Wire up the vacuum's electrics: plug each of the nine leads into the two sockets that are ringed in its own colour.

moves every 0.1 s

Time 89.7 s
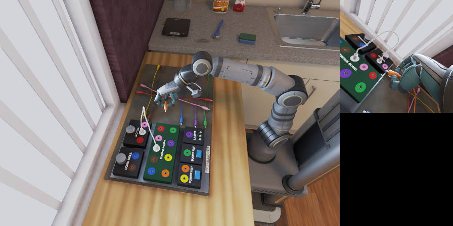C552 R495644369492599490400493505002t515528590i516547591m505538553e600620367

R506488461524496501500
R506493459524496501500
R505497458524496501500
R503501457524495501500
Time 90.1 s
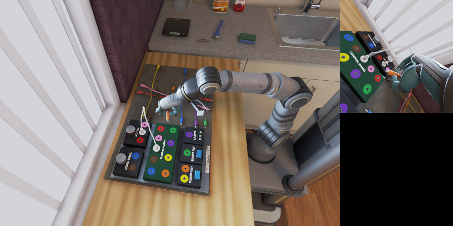C552 R497642357492598517400492498002t515527590i516547591m505538553e601620365

R501504457524495501500
R499507457523495501500
R498509457523496501500
R498510457524496501500
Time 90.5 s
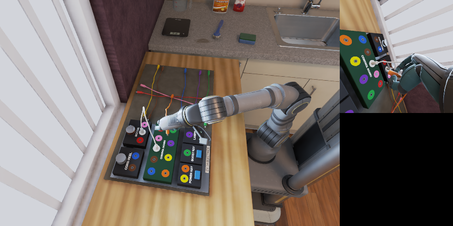C552 R496644343489590542401492491002t515527590i516547591m505538553e598621360

R498511458524496501500
R498511458524496501500e485510468
R498512458524496501500
R498512458524496501500
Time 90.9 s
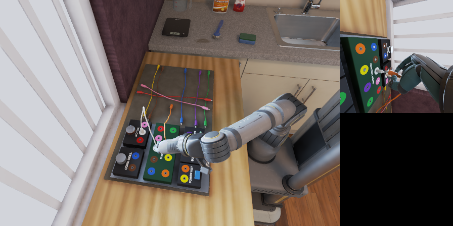C552 R496647330486575564401496484002t515527590i516547591m505538553e593624350

R498515461523496501500
R498522466520496501500
R499529472516497501500
R499529480512498500500
